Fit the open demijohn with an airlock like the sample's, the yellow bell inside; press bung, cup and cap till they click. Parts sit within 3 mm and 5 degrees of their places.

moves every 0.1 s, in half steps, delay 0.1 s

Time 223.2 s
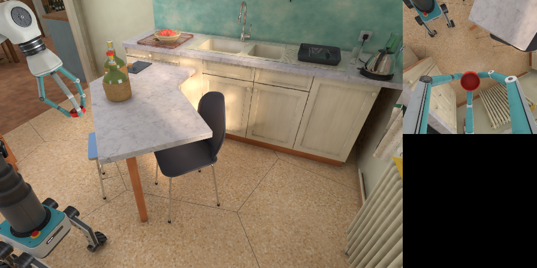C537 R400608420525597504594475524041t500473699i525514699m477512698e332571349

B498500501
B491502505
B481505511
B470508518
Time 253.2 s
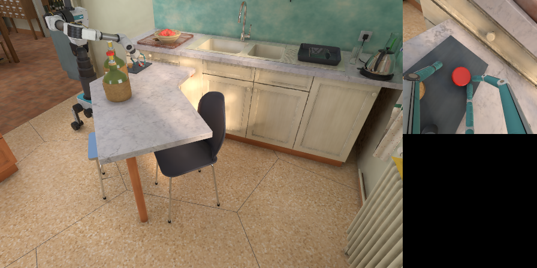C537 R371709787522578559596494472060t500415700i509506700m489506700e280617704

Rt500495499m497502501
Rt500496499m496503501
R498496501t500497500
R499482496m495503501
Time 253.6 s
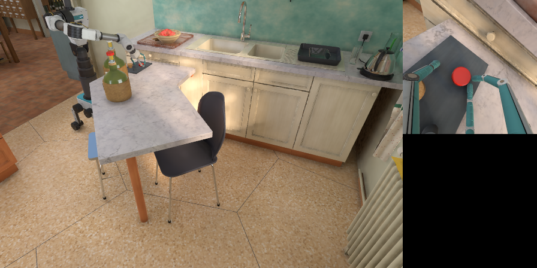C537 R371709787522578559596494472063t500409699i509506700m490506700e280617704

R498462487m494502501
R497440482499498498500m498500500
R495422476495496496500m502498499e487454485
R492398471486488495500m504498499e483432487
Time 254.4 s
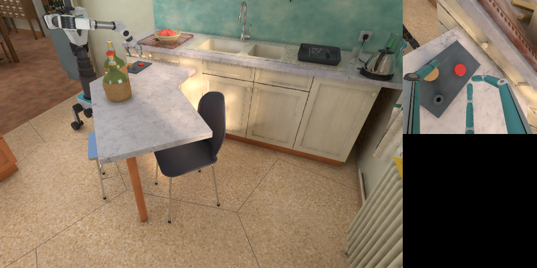C537 R369683777519584551598485487065t500408700i509506700m488507700e275602701

R471364427459454491500e479414508
R469370421457450492500e484422512
R468372419458448493500e479428513
R466376416459446498500e485436516
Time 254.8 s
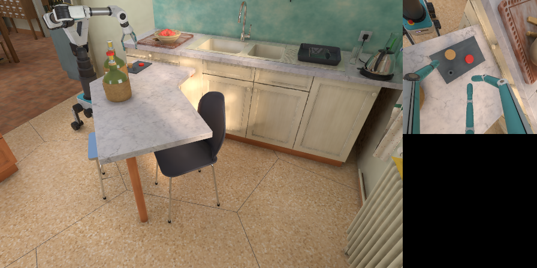C537 R364661762513593534596480518065t500408700i509506700m488507700e271587701

R466378413461446501500e487440519
R466384409462448503500e486446518
R463390406466450505500e483452515
R461400402469456505500e478460507
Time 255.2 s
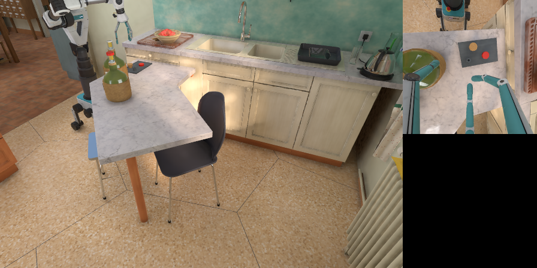C537 R358641746506599516585487550065t500408700i509506700m488507700e267576703

R462416407473462507500e478468504
R469448424479472505500
R478480447486482505500
R488498469492490503500
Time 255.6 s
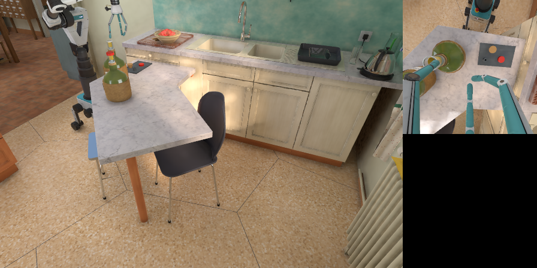C537 R352629730501600502573498569065t500408700i509506700m488507700e263570704

hold
hold
hold
hold
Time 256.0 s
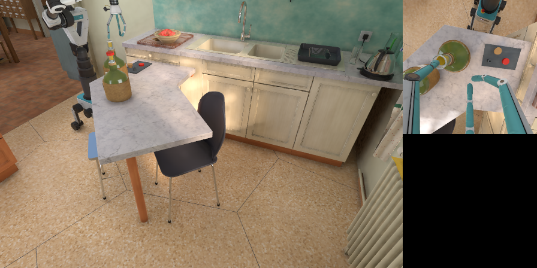C537 R350629726500600500571500571065t500408700i509506700m488507700e262570703

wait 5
R497510502
R496522501
R494528499
R497526500
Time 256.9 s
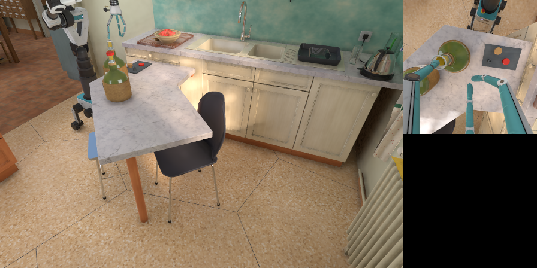C537 R350631726500600500571500571065t500408700i509506700m488507700e262571702

hold
R500506503
hold
hold
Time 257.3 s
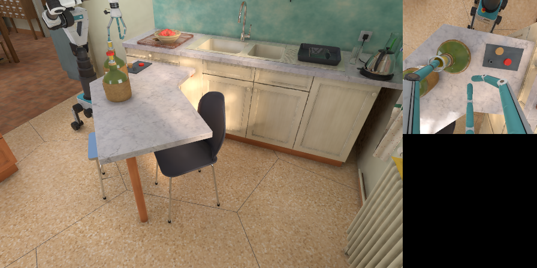C537 R350634726500600500571500571065t500408700i509506700m488507700e262572701

R498498504
hold
hold
hold
hold
hold
R500500503
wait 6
Rt500500499
hold
R500500503
R500498500t500501501
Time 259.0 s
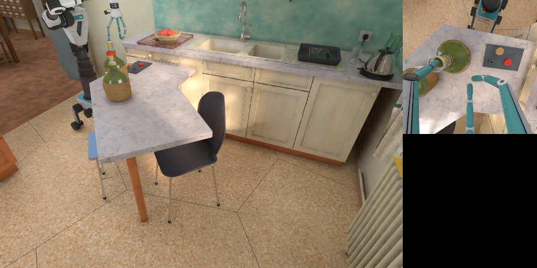C537 R350635726500600500571500571065t500408699i509506700m488507700e262572701

hold
R502498499t500501502
hold
R502500499
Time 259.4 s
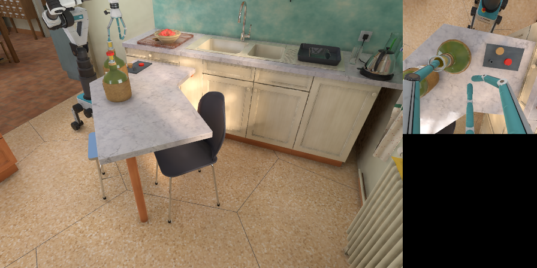C537 R350635726500600500571500571065t500408700i509506700m488507700e262572701

hold
R501498502t500501499
Rt500501498
R500498503t500501498
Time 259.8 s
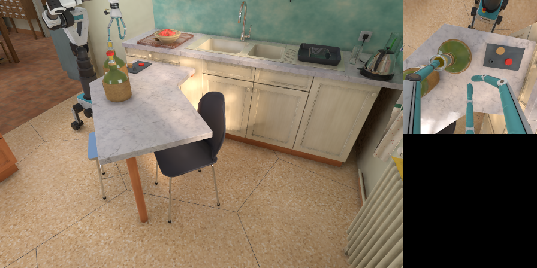C537 R350635725500600500571500571065t500408700i509506700m488507700e262573701

hold
Rt500499500
Rt500499501
hold
Rt500500501
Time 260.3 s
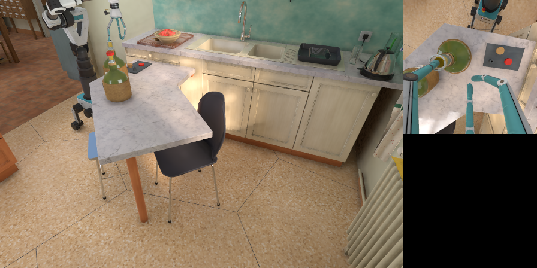C537 R350635725500600500571500571065t500408699i509506700m488507700e262573701

Rt500500501
hold
R501496504t500501501
R501494504
R501492504t500501500
R498484504t500501499
